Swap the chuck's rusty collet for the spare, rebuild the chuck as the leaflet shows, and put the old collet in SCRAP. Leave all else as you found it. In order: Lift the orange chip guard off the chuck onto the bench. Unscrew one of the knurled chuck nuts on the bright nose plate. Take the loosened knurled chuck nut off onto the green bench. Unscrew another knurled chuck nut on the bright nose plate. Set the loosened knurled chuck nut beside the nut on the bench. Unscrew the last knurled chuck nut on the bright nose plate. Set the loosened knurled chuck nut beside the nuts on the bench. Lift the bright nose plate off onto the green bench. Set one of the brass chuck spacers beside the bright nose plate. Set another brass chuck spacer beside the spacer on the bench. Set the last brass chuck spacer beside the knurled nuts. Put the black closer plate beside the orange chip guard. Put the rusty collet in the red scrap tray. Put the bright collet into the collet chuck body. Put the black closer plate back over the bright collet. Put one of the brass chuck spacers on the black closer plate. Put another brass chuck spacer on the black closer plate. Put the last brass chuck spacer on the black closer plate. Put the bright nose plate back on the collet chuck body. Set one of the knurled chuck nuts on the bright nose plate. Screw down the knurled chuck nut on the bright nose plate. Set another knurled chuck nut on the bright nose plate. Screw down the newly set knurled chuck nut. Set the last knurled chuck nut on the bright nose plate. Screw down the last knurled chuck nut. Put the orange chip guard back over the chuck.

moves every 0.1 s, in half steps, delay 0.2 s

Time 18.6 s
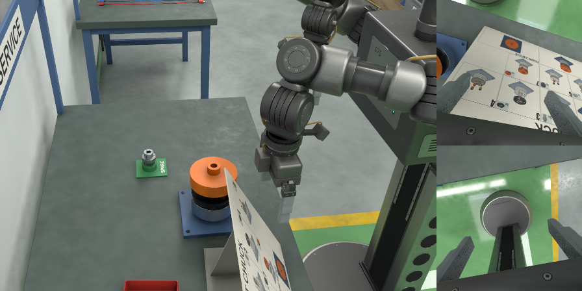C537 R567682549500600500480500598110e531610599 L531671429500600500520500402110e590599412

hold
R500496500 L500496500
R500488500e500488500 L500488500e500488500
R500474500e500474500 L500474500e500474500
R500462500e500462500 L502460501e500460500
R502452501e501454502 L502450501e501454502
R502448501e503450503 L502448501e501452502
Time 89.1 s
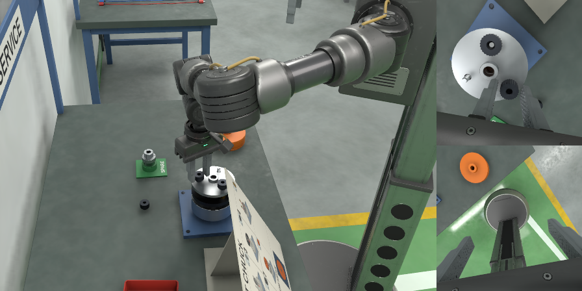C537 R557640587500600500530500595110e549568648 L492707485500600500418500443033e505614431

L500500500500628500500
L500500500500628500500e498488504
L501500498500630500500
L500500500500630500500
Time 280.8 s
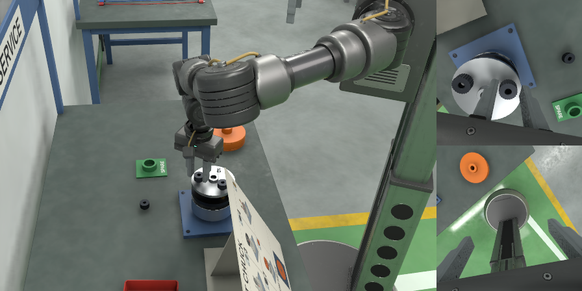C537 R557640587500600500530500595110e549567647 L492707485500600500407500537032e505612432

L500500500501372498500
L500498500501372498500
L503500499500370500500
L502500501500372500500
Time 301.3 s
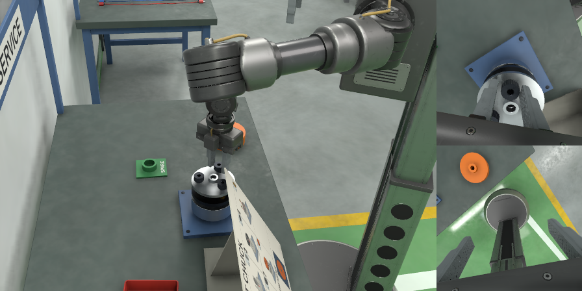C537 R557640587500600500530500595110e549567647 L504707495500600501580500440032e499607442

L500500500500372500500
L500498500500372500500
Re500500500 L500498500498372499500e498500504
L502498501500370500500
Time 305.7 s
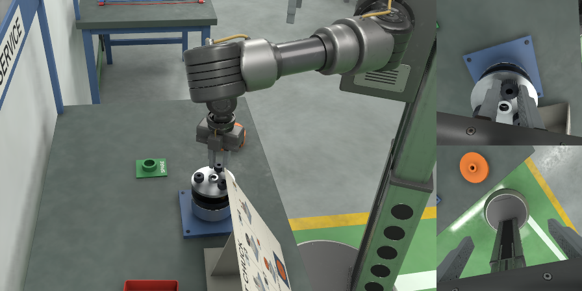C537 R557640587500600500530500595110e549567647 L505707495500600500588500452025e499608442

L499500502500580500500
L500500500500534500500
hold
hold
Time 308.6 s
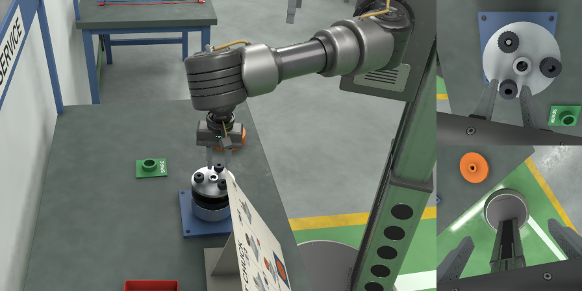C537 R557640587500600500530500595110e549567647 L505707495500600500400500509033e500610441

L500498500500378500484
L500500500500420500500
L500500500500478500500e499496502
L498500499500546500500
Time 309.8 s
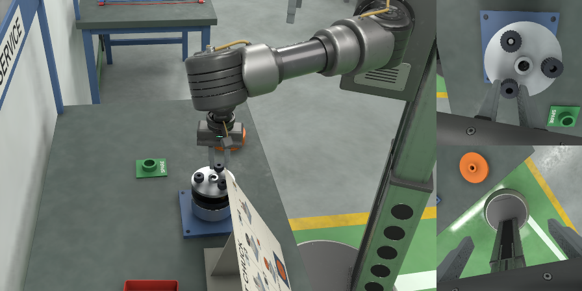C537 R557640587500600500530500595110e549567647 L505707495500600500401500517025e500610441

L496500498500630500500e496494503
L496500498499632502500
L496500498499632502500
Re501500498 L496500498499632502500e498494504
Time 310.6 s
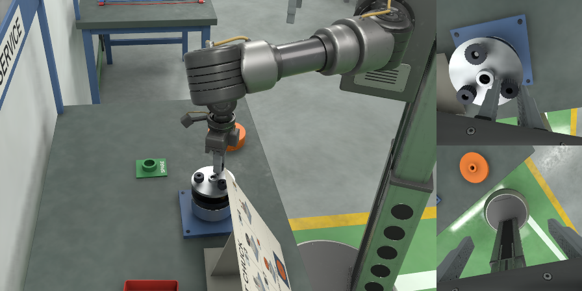C537 R557640587500600500530500595110e549567647 L505707495500600500538500593025e499609442

L497500501502630501500
L497500501502630501500e500494500
L497500501500632500500
L497500501500632500500
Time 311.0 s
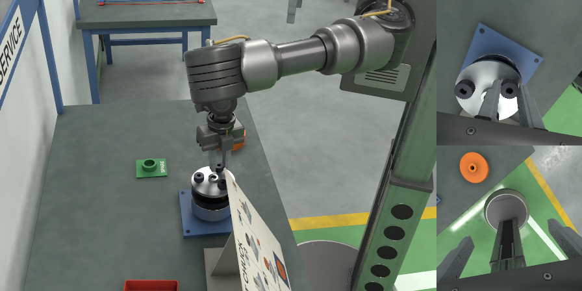C537 R557640587500600500530500595110e549567648 L505707495500600500596500528025e499608442

L497500501500630500500
L497500501500628500500e499494502
L499500502500620500514
L499500502500578500508
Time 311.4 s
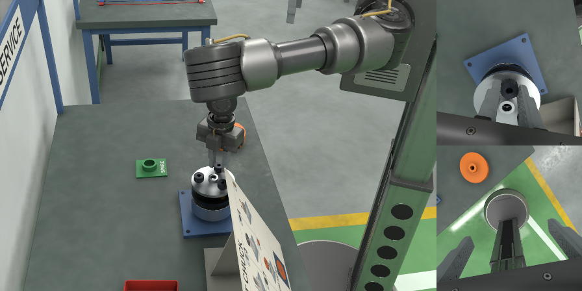C537 R557640587500600500530500595110e549567647 L505707495500600500588500452025e499608442

L500500500500522500500
L500500500500454500500
Re499500502 L500500500500402500500e500500500
L500500500500376500500
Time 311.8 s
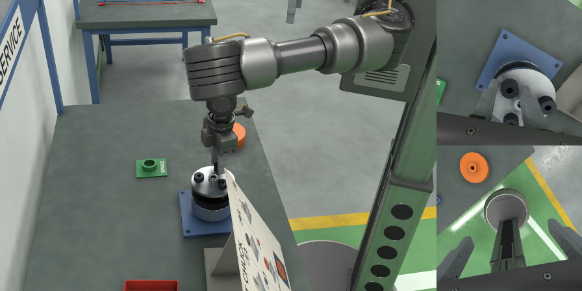C537 R557640587500600500530500595110e549567648 L504707495500600500540500408033e499607443

L500500500500372500500
Re500500500 L500500500500372500500e501502498
L500498500500370500500
L500498500500370500500
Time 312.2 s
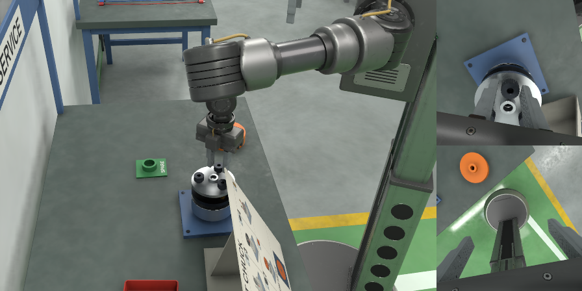C537 R557640587500600500530500595110e549567648 L504707495500600500592500460033e499608442

Re500500500 L502500501500372500500e500502500
L503500499500370500500
L500500500500370500500
L500500500500370500500
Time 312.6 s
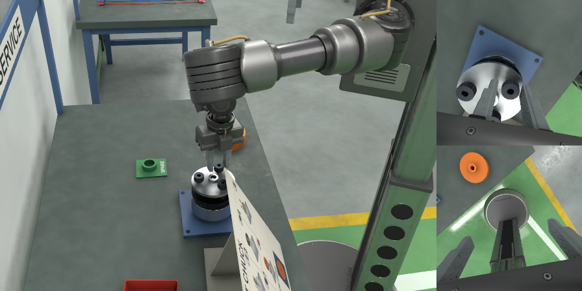C537 R557640587500600500530500595110e549567648 L504707495500600500589500546033e499608442

L500500500500372500500e499500502
L500500500500372500500
L500498500500372500500
L502500501498372499500
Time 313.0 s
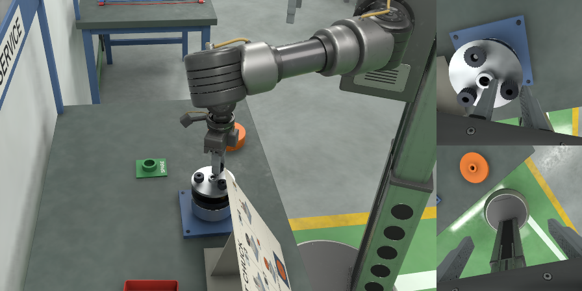C537 R557640587500600500530500595110e549567648 L505707495500600500519500598033e500609442

Re500500500 L500500500498370499500e499502502
L500500500500370500500
L500498500500372500500
L502500501500372500500e500502500
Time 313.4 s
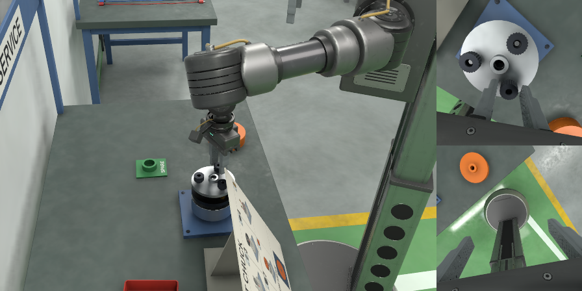C537 R557640587500600500530500595110e549567648 L505707495501600500436501576033e500610441

L502500501500370500500
L500500500500372500500
L500500500500372500500e501504498
L500500500500370500500
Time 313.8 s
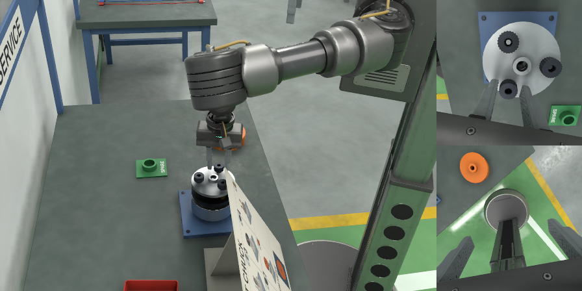C537 R557640587500600500530500595110e549567648 L505707495500600500400500509033e500610441

L500498500500380500500
L500498500500420500500
hold
hold
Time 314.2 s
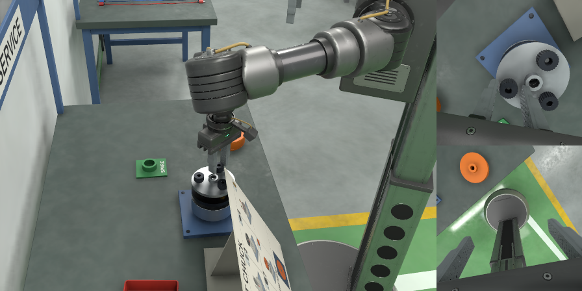C537 R557640587500600500530500595110e549567648 L504707495500600500437500422033e500611440

hold
L502500501500502500484
L500500500500512500500
L500500500500554500500e499492502
L498500499500598500500
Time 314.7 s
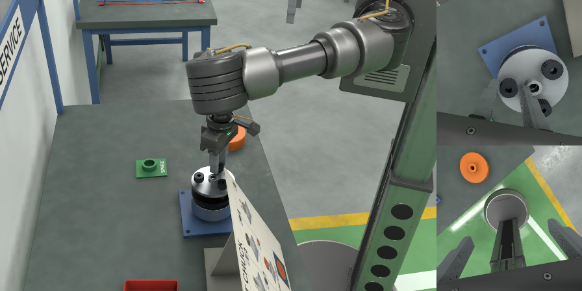C537 R557640587500600500530500595110e549567648 L504707495500600500450500414033e500612440

L499500497500624500500
Re502500501 L499500497500630500500e498494504
L499500497500630500500
L499500497500628500500
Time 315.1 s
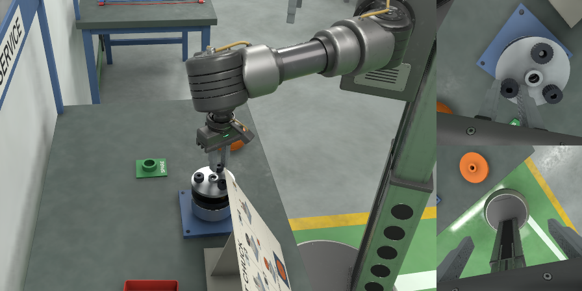C537 R557640587500600500530500595110e549566647 L505707495500600501412500453025e500611440

L499500497500630500500
L497500496500628500500e496492505
L496500498499628502500
L496500498499628502500
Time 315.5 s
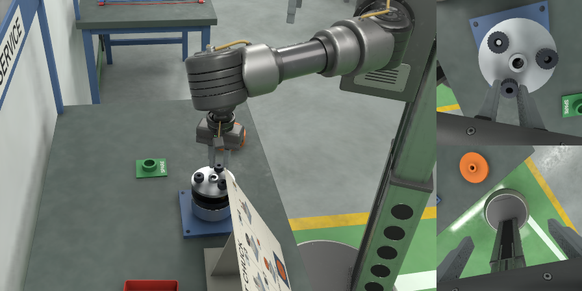C537 R557640587500600500530500595110e549566648 L505707495500600500404500529025e500610441

L496500498499630502500
Re498500499 L496500498499630502500e498494504
L496500498500630500500
L496500498500628500500
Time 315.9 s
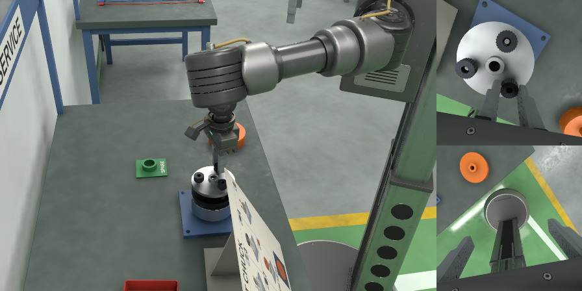C537 R557640587500600500530500595110e549566648 L505707495501600500473500596025e500610442

Re500500500 L496500500500628500500e499494502
L496500500502630501500
L496500500502630501500
L497500501502628501500e500494500
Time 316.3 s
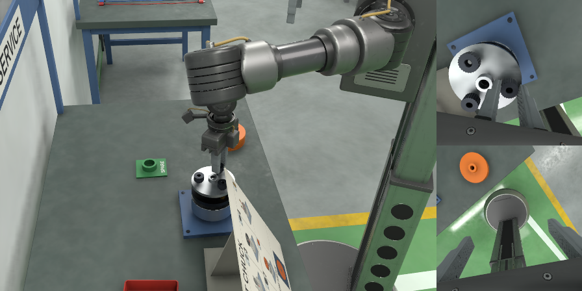C537 R557640587500600500530500595110e549566648 L505707495500600499558500582025e499609442

L497500501502628501500
L497500501500630500500
L497500501500630500500e499496502
L497500501500630500500
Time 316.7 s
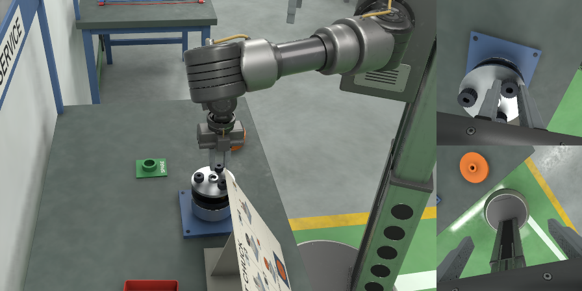C537 R557640587500600500530500595110e549566648 L505707495500600500599500517025e499608442

L497500501500630500500
L499500502500620500515e499496502
L499500502500578500508
L500500500500522500500
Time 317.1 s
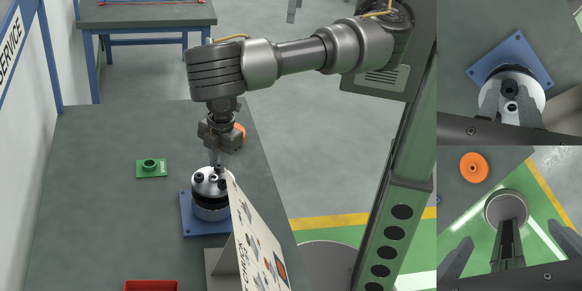C537 R557640587500600500530500595110e549566648 L505707495500600500567500426025e499607442

L500500500500454500500
L500500500500404500500
Re498500499 L500500500500378500500e500500500
L501500498500372500500
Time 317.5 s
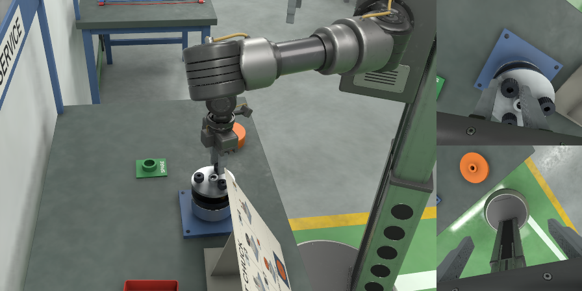C537 R557640587500600500530500595110e549567648 L504707495500600500550500413033e499607443

L500500500500370500500
Re498500499 L502500501500370500500e501502498
L500498500500370500500
L500500500500370500500
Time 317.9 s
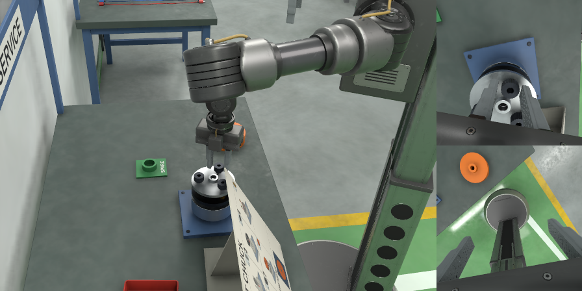C537 R557640587500600500530500595110e549567648 L504707495500600500598500481033e499608442

L500500500500372500500e500504500
L500500500500372500500
L500498500499370502500
L503500499500372500500e497502501
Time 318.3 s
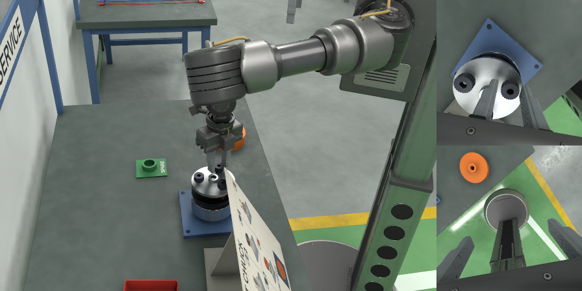C537 R557640587500600500530500595110e549566648 L504707495500600500583500556033e499609442

L502500501500372500500
L500500500500372500500
L500500500500370500500
L500500500500370500500e500502500
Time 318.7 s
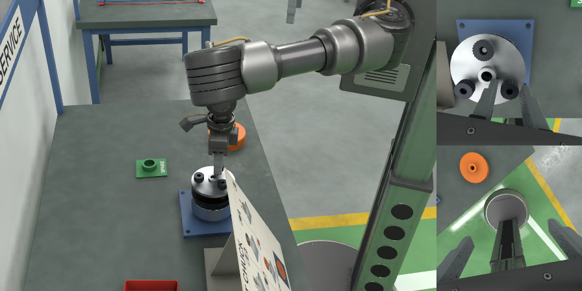C537 R557640587500600500530500595110e549567648 L505707495500600500498500600033e499609442

L500500500500370500500
L500498500500370500500
L500498500500370500500e501502498
L502500501500370500500
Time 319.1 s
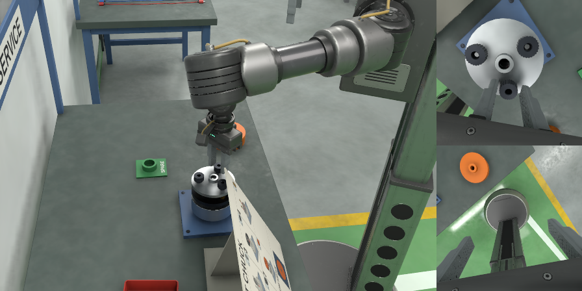C537 R557640587500600500530500595110e549567648 L504707495500600500421500561033e500610441

L502500501500370500500
L500500500501372498500e502502496
L500500500501370498500
L500500500500380500467
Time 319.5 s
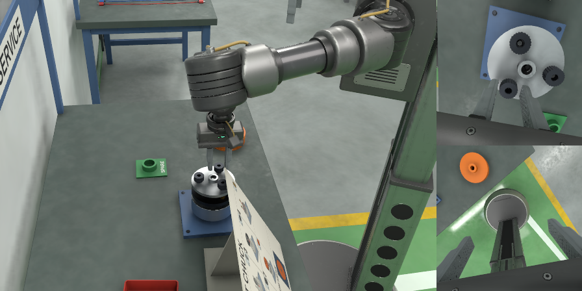C537 R557640587500600500530500595110e549566647 L505707495500600500401500487033e500611441

L500500500500422500500
L500498500500470500500
hold
hold
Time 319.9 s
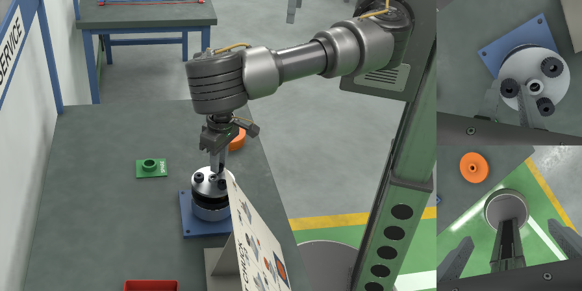C537 R557640587500600500530500595110e549566648 L505707495500600501444501417026e500612440

hold
hold
L498500499500548500500
L498500499500592500500e499494502
L498500499500616500500
